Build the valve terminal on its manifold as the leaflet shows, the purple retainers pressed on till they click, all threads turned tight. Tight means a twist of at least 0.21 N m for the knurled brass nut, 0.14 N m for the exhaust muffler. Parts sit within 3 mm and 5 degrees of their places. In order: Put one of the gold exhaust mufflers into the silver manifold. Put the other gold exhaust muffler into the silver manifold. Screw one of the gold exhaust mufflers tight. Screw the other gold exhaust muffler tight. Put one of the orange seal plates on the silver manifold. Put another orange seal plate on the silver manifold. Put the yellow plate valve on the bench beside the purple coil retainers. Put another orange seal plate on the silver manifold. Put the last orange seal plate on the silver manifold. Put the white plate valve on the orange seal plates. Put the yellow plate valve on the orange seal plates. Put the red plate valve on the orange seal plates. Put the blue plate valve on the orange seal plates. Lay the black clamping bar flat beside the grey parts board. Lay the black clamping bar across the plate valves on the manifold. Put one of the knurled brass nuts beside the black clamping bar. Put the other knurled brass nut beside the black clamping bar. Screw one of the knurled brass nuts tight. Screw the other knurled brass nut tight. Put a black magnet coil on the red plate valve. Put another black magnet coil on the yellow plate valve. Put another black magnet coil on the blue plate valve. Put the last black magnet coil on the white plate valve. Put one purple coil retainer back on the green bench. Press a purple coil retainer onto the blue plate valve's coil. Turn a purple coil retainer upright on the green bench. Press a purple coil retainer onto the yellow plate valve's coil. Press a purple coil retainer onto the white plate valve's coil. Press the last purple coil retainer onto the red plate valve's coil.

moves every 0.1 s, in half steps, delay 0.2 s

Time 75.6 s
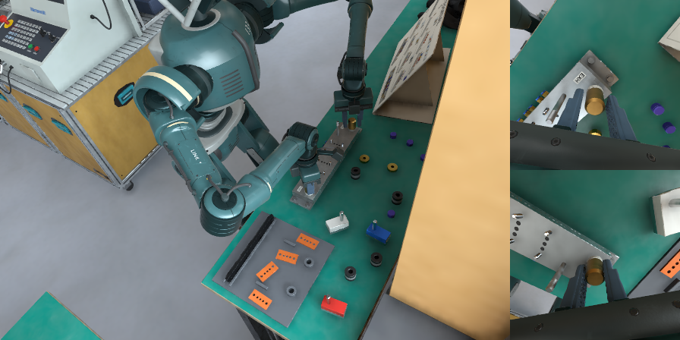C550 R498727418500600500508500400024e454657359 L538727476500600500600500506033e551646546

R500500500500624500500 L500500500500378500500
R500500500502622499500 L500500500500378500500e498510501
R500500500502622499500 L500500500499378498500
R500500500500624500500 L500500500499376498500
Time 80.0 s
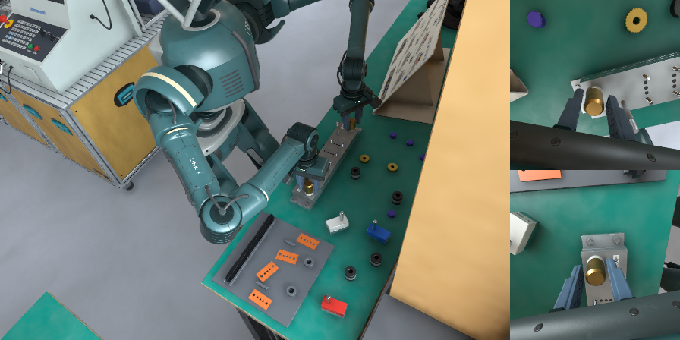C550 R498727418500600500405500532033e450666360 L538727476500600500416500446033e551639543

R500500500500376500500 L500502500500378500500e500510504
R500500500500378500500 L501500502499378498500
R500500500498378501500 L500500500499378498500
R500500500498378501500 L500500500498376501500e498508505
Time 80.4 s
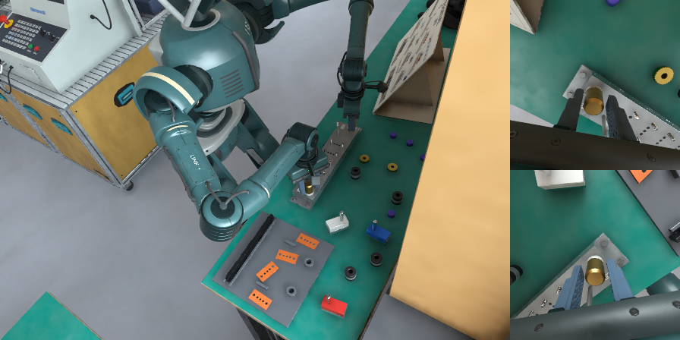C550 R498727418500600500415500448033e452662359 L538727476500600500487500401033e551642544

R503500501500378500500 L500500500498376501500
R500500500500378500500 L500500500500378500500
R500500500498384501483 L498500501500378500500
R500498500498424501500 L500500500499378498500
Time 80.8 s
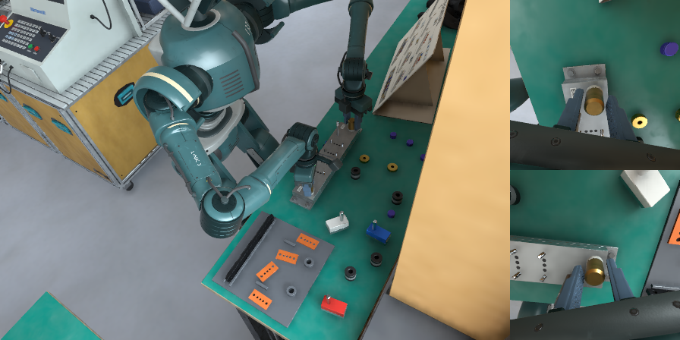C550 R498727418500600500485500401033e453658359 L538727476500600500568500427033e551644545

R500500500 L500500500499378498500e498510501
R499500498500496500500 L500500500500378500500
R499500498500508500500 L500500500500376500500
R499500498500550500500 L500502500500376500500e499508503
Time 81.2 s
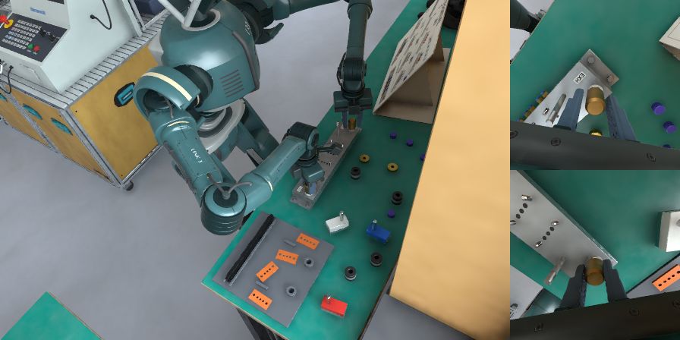C550 R498727418500600500540500408024e454655359 L538727476500600500600500505033e551647546

R499500498500594500490e495510498 L500500500499378498500
R499500498500618500500 L500500500499378498500
R499500498500624500500 L498500501500378500500
R500500500500624500500 L500500500500378500500
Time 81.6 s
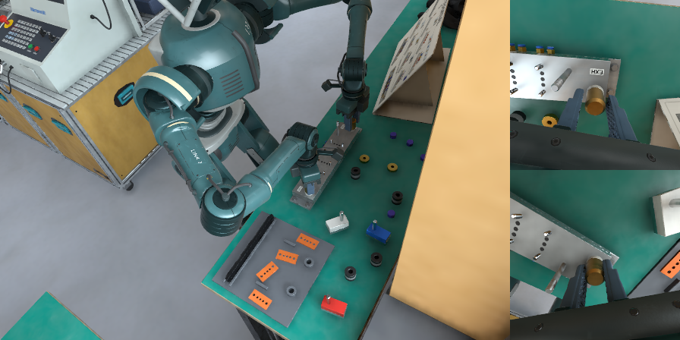C550 R498727418500600500508500400023e454656359 L538727476500600500560500580033e550649547

R500500500502622499500 L502500499500386500483
R500500500502622499500 L500500500500426500500
R500500500502624499500 L500500500500470500500
R500500500502624499500
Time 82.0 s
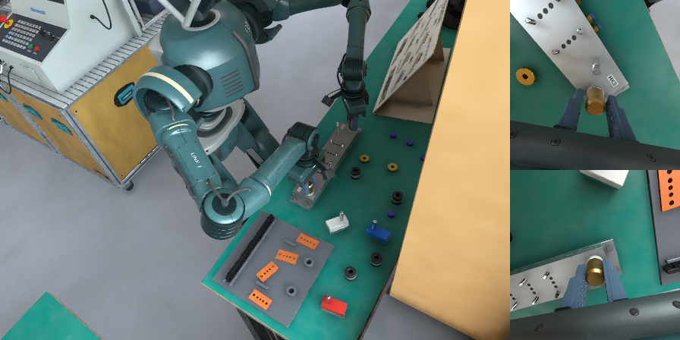C550 R498727418500600500428500430023e452661359 L538727476500600500479500598028e550652548

R500500500500622500500 L499500498500508500500
R500500500499622498500e495516503 L499500498500550500500e503488496
R502500499501622497500 L499500498500594500490
R503500501501624497500 L499500498500618500500
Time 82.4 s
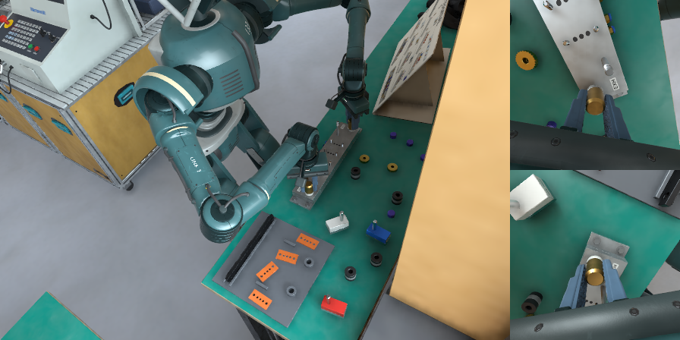C550 R498727418499600500401499511023e451666360 L538727476500600501467499595023e549653548

R502500499499624498500 L499500498500622500500e504484498
R502500499499622498500 L499500498500622500500
R502500499499622498500 L499500498501622502500
R504500498499622498500 L500500500501624502500
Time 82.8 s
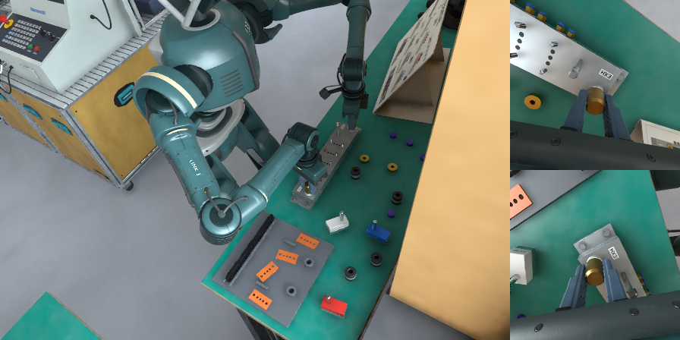C550 R498727418499600500436499577023e449670361 L538727476500600500530500595023e550650547

R504500498499624498500 L500500500500624500500e502486495
R504500498499624498500 L500500500500622500500
R504500498499624498500 L500500500503622501500
R503500496499622498500 L500500500502622499500
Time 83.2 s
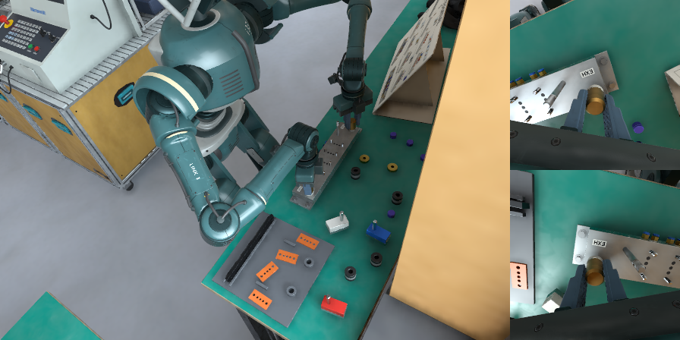C550 R498727418499600501528500596023e447675362 L538727476500600500596500527023e550648546

R503500496499622498500 L500500500502622499500e503482494
R503500496497622499500 L500500500502622499500
R503500496498616501510 L500500500502624499500
R503500496498576501500 L502500499502624499500
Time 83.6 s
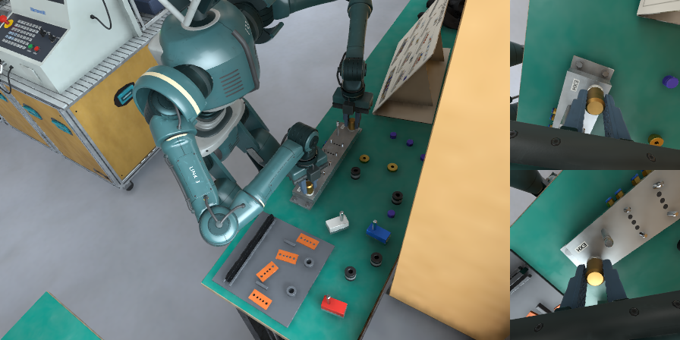C550 R498727418500600501592500540023e445682365 L538727476500600500583500444023e551645545

L502500499502622499500e503488494
R500500500499504498500 L502500499502622499500
R500500500499492498500 L502500499502624499500
R498500501500450500500 L502500499502624499500e502484487
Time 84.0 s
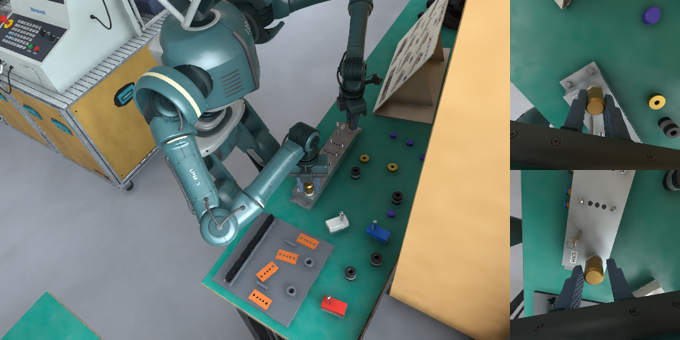C550 R498727418499600500599501485033e444686368 L538727476500600499510499401023e551643545

R500500500500406500500 L501500497502622499500
R499502498500382500500 L501500497502622499500
R500500500500378500500 L501500497502614499510
R500500500500378500500e512464484 L501500497500574500500
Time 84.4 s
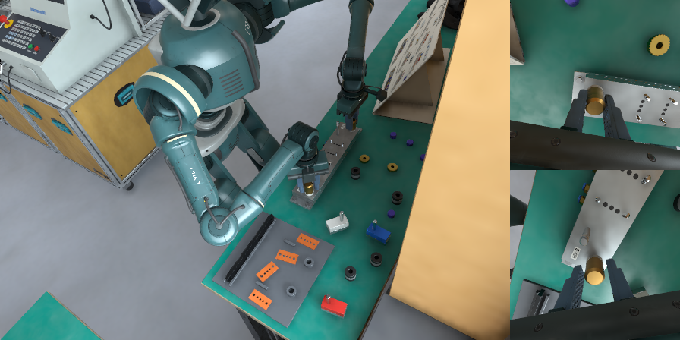C550 R498727418500600500598500518033e445683366 L538727476499600500430499429023e551640543

R500500500498378501500 L500500500500530500500
R500500500498378501500
R500500500501384502500
R500500500500426500500
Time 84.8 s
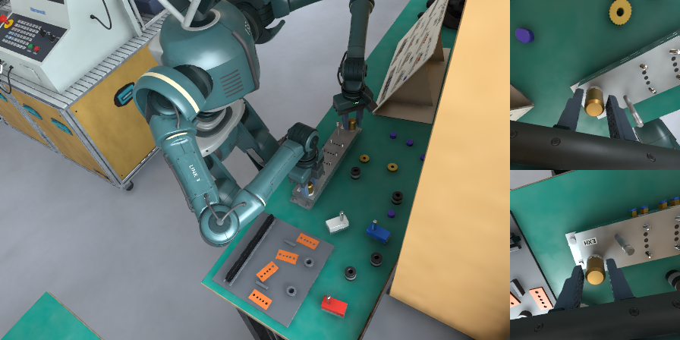C550 R498727418500600500549500587033e447676363 L538727476499600500403499476033e551639543

R500500500500470500500
hold
hold
R500500500500452500500 L500500500500452500500e500498496
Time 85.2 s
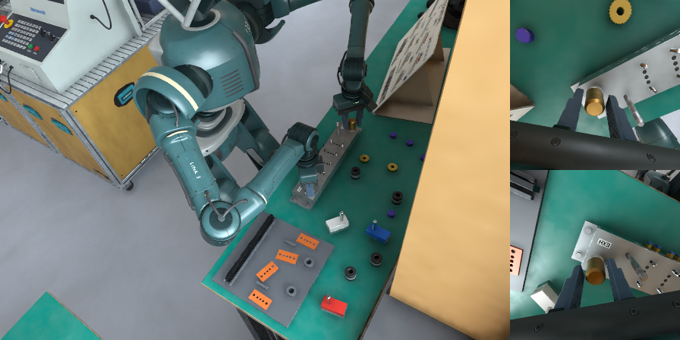C550 R498727418500600500496500600033e448673362 L538727476500600500403500476033e551639543

R500500500500404500500 L500500500500404500500
R500498500500380500500 L500500500500380500500
R500500500500378500500 L500500500500378500500
R500500500500378500500 L500500500499376498500
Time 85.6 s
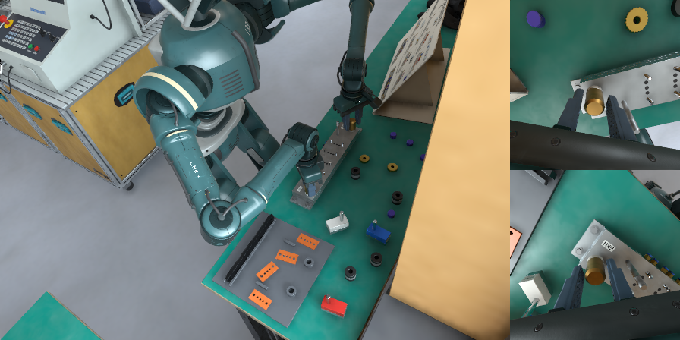C550 R498727418500600500464500593033e449671361 L538727476500600500416500446033e551639543

R499500498500378500500 L500500500500376500500e499510503
R500500500498378501500 L500500500500378500500
R500500500498376501500 L502500499500378500500
R500500500500376500500 L500500500499378498500
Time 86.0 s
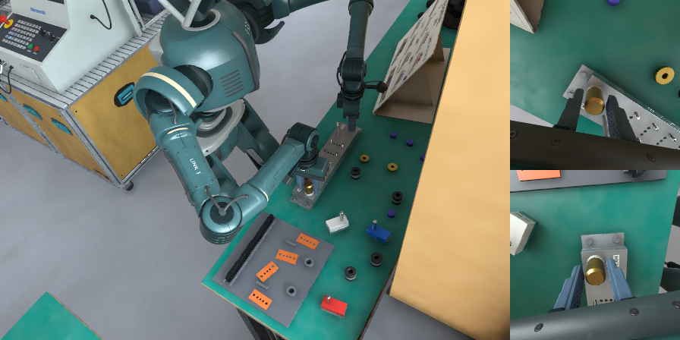C550 R498727418500600500405500532033e450666360 L538727476500600500488500401033e551642544

R500500500501378502500 L500500500499376498500e499506507
R500498500500378500500 L498500501500378500500
R500498500500378500500e511472499 L500500500500378500500
R500500500498378501500 L500500500500378500500
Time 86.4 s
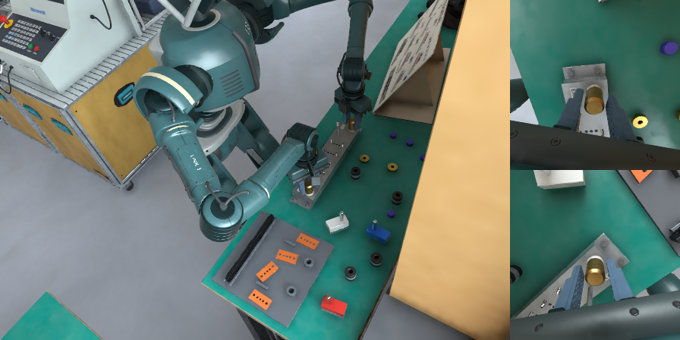C550 R498727418500600500415500448033e452662359 L538727476500600500568500427033e551645545

R502500499498378501500 L500500500499378498500
R500500500500376500500 L501500502499378498500e498508505
R500500500500384500483 L500500500499376498500
R500500500500426500500 L500500500498376501500
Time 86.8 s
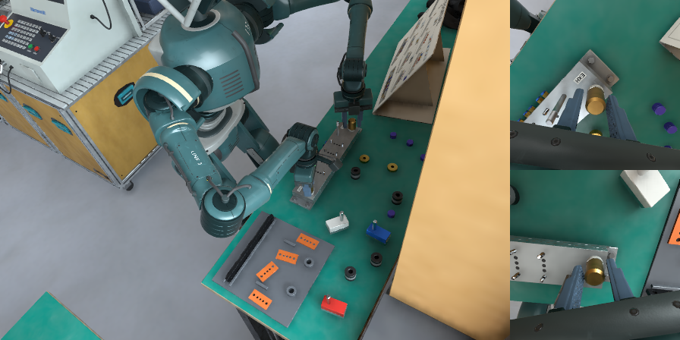C550 R498727418500600500485500401033e454657359 L538727476500600500600500505033e551647546

L500502500498378501500
R502500499498496501500 L500502500500378500500e498510505
R502500499500508500500 L499500498500378500500
R502500499500548500500 L502500499500378500500
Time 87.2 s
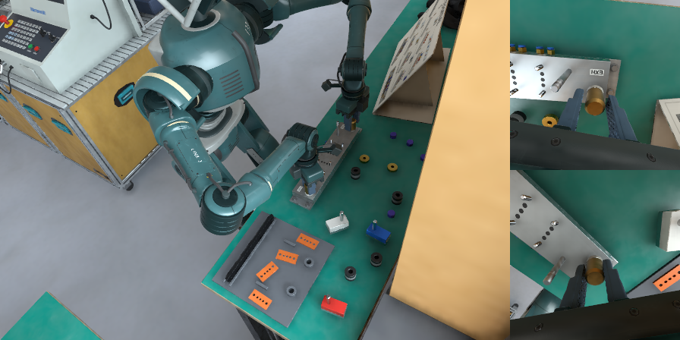C550 R498727418500600500539500408024e454655359 L538727476500600500560500580033e550650547

R502500499500594500490 L501500502500386500483e497510504
R502500499500618500500 L500500500500426500500
R502500499500624500500 L500500500500470500500
R502500499500624500500
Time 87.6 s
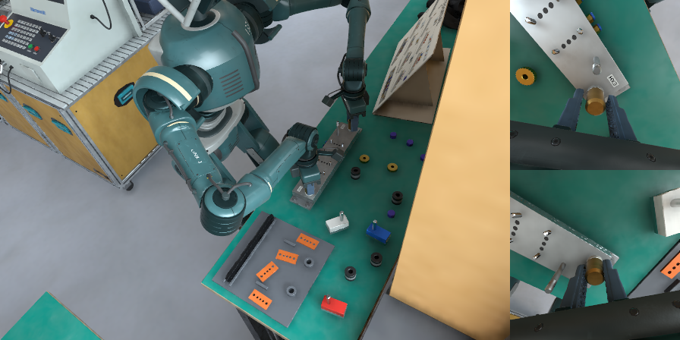C550 R498727418500600500508500400023e454656359 L538727476500600500479500598031e549652548

R502500499500624500500 L500500500500508500500
R502500499500622500500 L500500500500550500500
R502500499500622500500 L500500500500594500490
R502500499500622500500e494516501 L499500498502618499500e503486494
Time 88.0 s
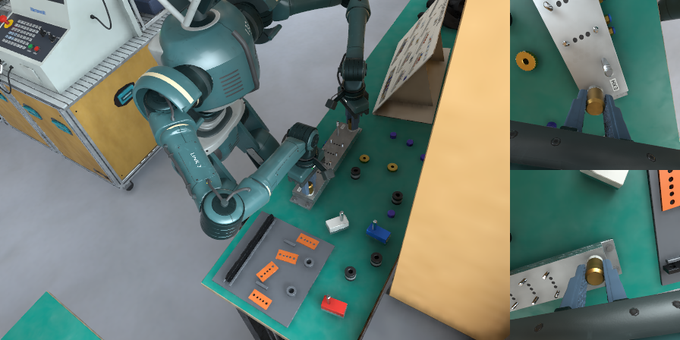C550 R498727418500600500428500430023e452661359 L538727476500600500467500595023e549652548

R502500499502624499500 L499500498500622500500
R502500499501624497500 L499500498500622500500
R502500499499622498500 L499500498500622500500e503484494
R502500499500622500500 L500500500500622500500
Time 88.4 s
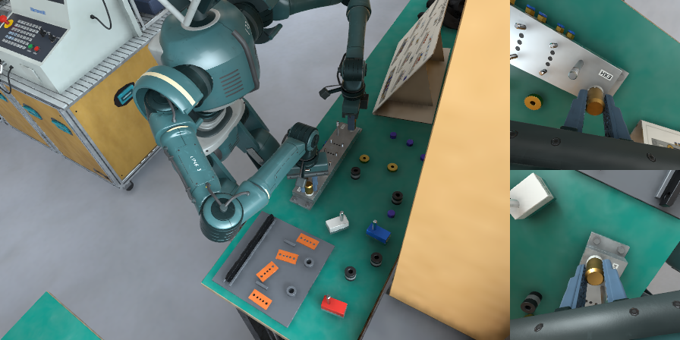C550 R498727418499600500401499510023e451665360 L538727476500600500541500591023e550650547

R502500499501624497500 L500500500502622499500
R502500499499624498500 L499500498502624499500
R502500499499622498500 L499500498502624499500e504484491
R502500499499622498500 L499500498502622499500
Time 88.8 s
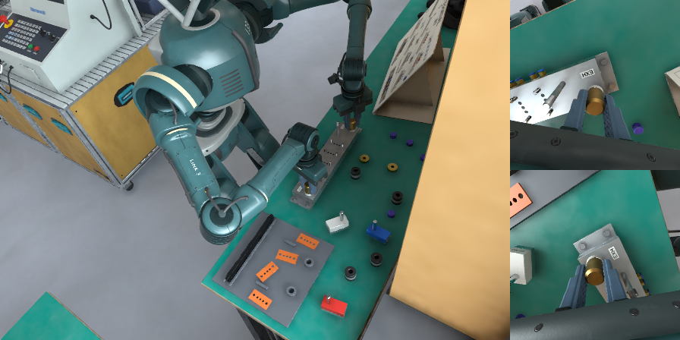C550 R498728418499600500445500583023e449670361 L538727476500600500596500528023e550648546

R502500499499622498500 L499500498502622499500
R502500499499624498500e490522507 L499500498502624499500e502486492
R502500499499624498500 L499500498502624499500
R501500497499622498500 L499500498502622499500
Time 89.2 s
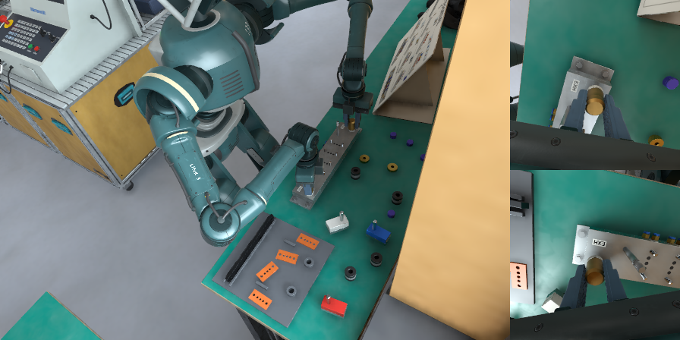C550 R498728418499600500528500596023e447676363 L538728476500600500583500444023e551645545

R501500497499622498500 L499500498500622500500e502488492
R501500497499624498500 L499500498500624500500
R501500497500616500510 L499500498502624499500
R501500497500574500500 L499500498502622499500e502486492
